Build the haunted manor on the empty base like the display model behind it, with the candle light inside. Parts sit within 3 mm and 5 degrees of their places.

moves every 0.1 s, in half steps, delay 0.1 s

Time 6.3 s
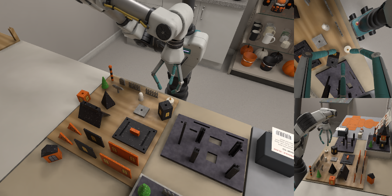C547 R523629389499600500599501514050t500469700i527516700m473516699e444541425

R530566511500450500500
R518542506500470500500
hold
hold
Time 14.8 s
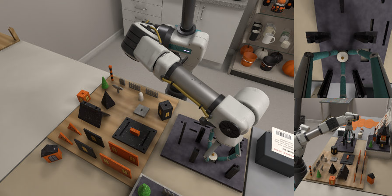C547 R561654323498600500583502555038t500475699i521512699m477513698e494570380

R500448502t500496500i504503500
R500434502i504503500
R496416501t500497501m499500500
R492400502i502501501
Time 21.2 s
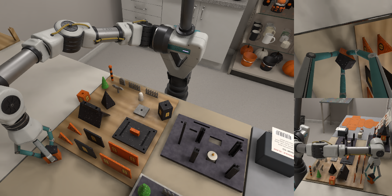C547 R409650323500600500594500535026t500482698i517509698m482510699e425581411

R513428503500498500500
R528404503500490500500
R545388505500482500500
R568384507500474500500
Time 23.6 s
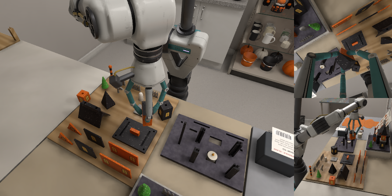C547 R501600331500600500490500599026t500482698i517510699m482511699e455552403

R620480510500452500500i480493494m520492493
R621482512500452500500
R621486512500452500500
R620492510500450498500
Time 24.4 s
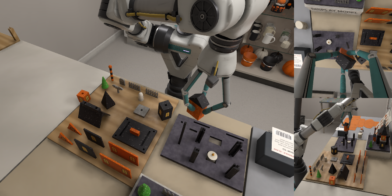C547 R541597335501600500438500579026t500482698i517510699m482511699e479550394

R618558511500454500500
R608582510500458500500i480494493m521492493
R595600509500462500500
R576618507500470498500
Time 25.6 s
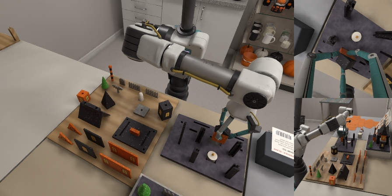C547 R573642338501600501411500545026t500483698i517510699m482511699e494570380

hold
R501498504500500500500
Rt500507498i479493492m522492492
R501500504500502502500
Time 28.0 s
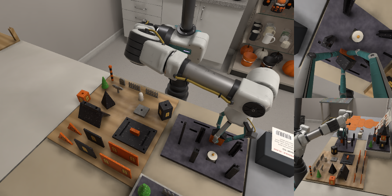C547 R572649338496600502411496545026t500483698i517510698m482511698e496573378

hold
Rt500504499i485496496m515495496
Rt500501500i496499499m504499499
Rt500499500i501500500m499500500
Rt500499500i501501500m499501500
Rt500498500i501501500m499501500
Rt500498500i502502500m499502500
Rt500493500i505504500m495504500
Rt500492500i506504500m494504500
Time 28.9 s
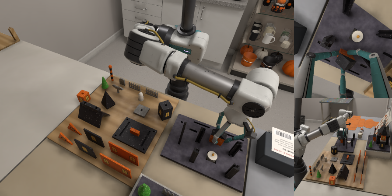C547 R572649338496600502411496545032t500479698i519511699m479512699e495573378

Rt500493501m496502501
hold
Rt500498501i501500501
hold
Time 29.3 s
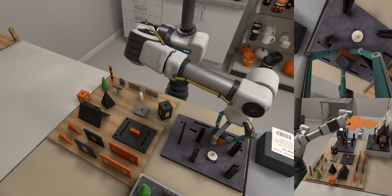C547 R572649338496600502411496545048t500470700i526515700m474516700e495573378

hold
R500476502e501486506
R500452502
R500420502
R497404505500502500500t500503500i497498500m503498500
R485402514500506500500t500505500i495497500m505497500
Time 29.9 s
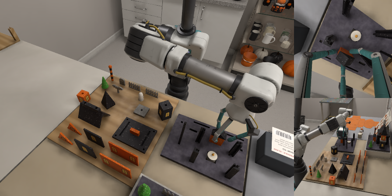C547 R572643338496600502411496545048t500470700i526515700m474516700e496569380

R470410528500514500500t500505500m505497500
R443428550498526500500t500505500i495497500m505497500
R421448570498536500500t500503499i497498499m503498499
R404468584498542500500t500508498i490494497m509494497
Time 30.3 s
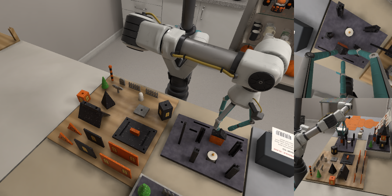C547 R567628342497600502414496551035t500476700i521512700m480512700e492562384

R397482590500546500500t500502499i498499499m502498499e377466552
R396494593500546500500t500505499i493496498m507496498e377472558
R396500593500546500500t500498502i504502502m496502502e380478564
R396508593500546500500e382482572
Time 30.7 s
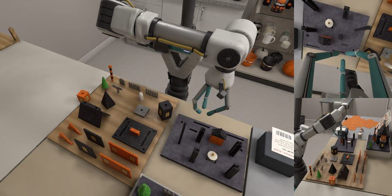C547 R551624355497600501430497571022t500481698i514508698m485508698e472555392

R398512592500546500500t500497501e385490575
R398514592500548500500m499501500e388496580
R400514592500546500500e396500585
R399516590500546500500e398504592
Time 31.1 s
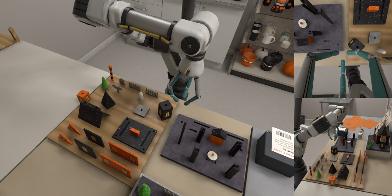C547 R535626369498600501448499586028t500479700i518510700m482510700e452552405

R399518590500546500500e398510601
R400518592500546500500e402516608
R400518592500546500500e408522615
R399516590502546500500e411530622
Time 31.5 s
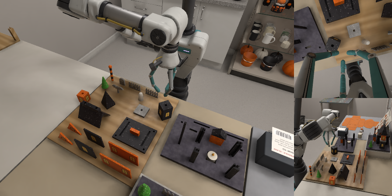C547 R515629385499600500476500597028t500479699i518510700m482510699e435553421

R399516590502548500500e414538631
R399518590502548500500e420548638
R400518592500546502500
R400520592500546502500
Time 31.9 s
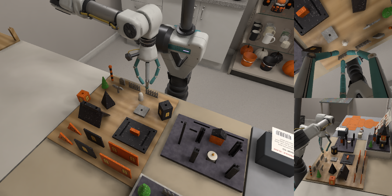C547 R498632400500600500503500600028t500479699i518510700m482510699e420558443

R401520589500546502500
R401522589500546500500
R406524586502544500500e468602657
R422526574502536501500
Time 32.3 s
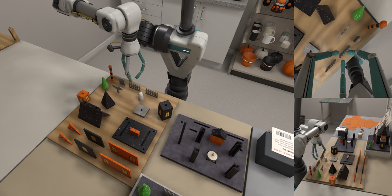C547 R480636415501600500530500596029t500479699i518510700m482510699e410571468

R442524556502528501500
R467516533500518502500
R485508514
R497500505500502502500
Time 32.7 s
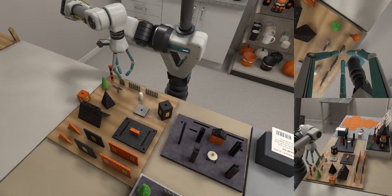C547 R469640425501600500547499588029t500479699i518510700m482510699e407584487

R502498500
hold
hold
hold
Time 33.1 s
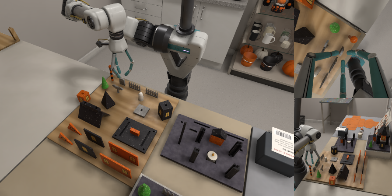C547 R468641426501600500548500588029t500479699i518510700m482510699e407585487

hold
R504498499
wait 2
R505518497
R506538492t500503500i497498500m502499500
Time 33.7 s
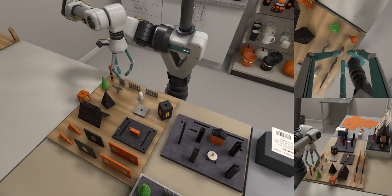C547 R468641426500600500547500588029t500479699i518510700m482510699e407585487

R506552492t500505500i495497500m504498500
R505550497t500505500
R504534501t500501500m501499500
Rt500505498i493496497m506496498
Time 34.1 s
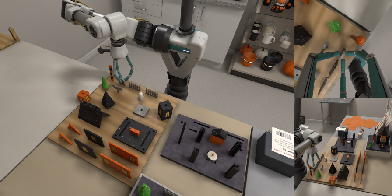C547 R468648424500600501547499588020t500484699i514508700m485509699e406587486

Rt500501500i500501500m501499500
Rt500503499i496498499m503498499
Rt500506499i493496498m506497498
Rt500510497i487492495m512493496
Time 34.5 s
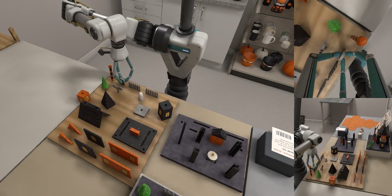C547 R468650425501600500547500588012t500486699i510506699m489506698e406588486

hold
Rt500510497i493493497
Rt500511497m505494498
Ri494492498
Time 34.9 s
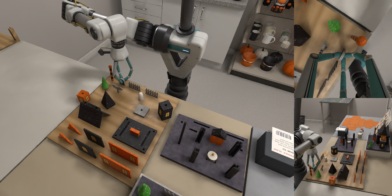C547 R468650425500600500547500588004t500488698i505505697m494505697e406588486

Rt500509497i492493496m507494497
hold
R502492500
R502478500
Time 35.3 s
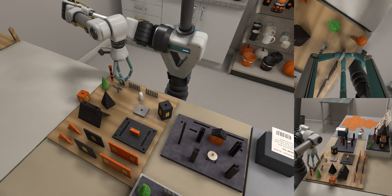C547 R468650425500600500547500588004t500488699i504505697m494505697e406588486

R502462500
R502446501
R508432498e506476500
R514416490e511458485
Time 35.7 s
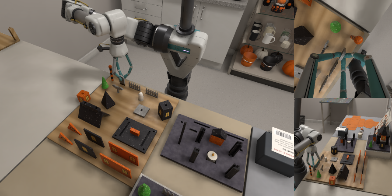C547 R468646424500600500547500588004t500488699i504505697m494505697e406586486

R531406476e514434465
R553404456
R574414436500498502500
R591430421
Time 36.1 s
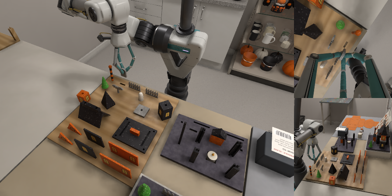C547 R473629420500600500547500588004t500488699i504505697m494505697e409576480

R601450412498498500500e547406378
R605464409e555416383
R607476409e563426383
R608482406e569436383
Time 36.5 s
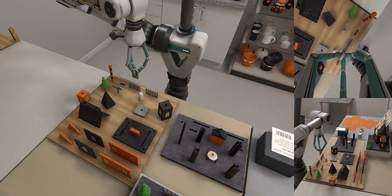C547 R489621406499600500547500588004t500488699i504505697m494505697e417558459

R608490406e572448385
R608494406498498499500e576458388
R608498406e581466390
R608502406e584474394
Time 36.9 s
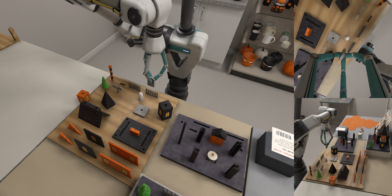C547 R505620392499600500546500589004t500488699i504505697m494505697e430547439

R608506406e589482397
R606512407498498499500e593490402
R606518407
R605524409
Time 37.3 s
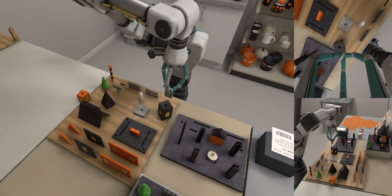C547 R525621374499600500545501589004t500488699i504505697m494505697e447542421

R603536410
R600548415498498500500
R590568423
R573586438
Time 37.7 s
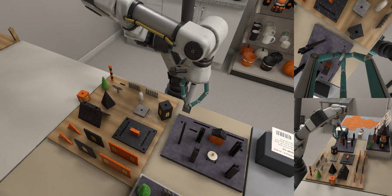C547 R542627359499600500545501589004t500488699i504505697m494505697e463544405

R551592458
R529584478
R515560492
Ri493492497
